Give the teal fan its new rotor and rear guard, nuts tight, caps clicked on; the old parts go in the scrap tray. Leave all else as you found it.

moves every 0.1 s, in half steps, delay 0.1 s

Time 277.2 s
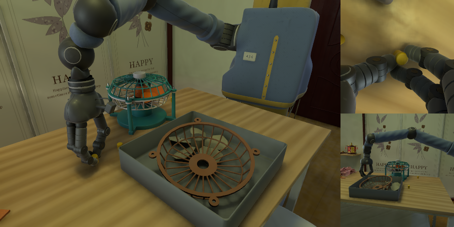C526 R448583366500600492462492408000t500488675i515518679m485501674e476480481

R494436585493504498500e450460597
R492436596493504498500
R493432600493504498500
R493432600493504498500
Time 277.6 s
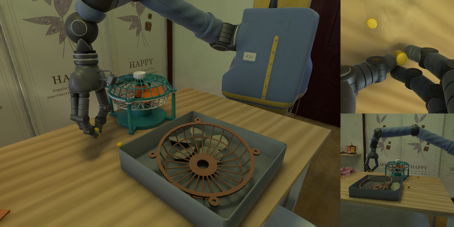C526 R446571382500599487459488409000t500488675i515518679m485501674e465471502

R492432599494506499500t500513495i500478491e463474614
R491432600495506497500e469476612
R492434602495504497500
R491440604493504498500
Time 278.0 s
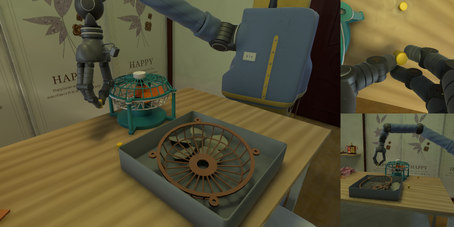C526 R444557403501598481456483412000t500488675i515518679m485501674e457465528

R491450607494504499500
R491462607494506499500e479510617
R491476610493506498500e480520622
R491486613493506498500e479532627
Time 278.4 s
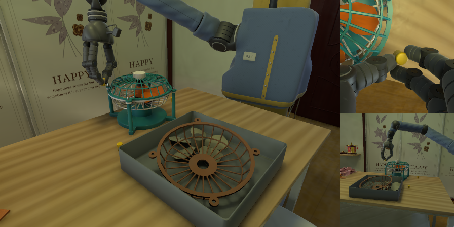C526 R442547425500597476453479414000t500488675i515518679m485501674e452465555

R490496603494504499500e482540612
R494502582496502498500e487538590
R499516550499502498500
R500526523
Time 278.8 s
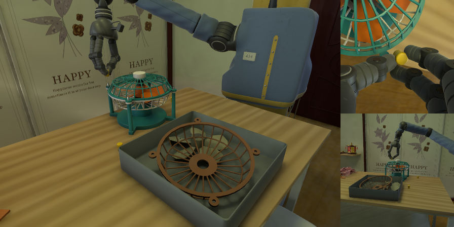C526 R440546445500595470450474417000t500488675i515518679m485501674e449472579

R502522506t500512495i500477490
hold
hold
hold
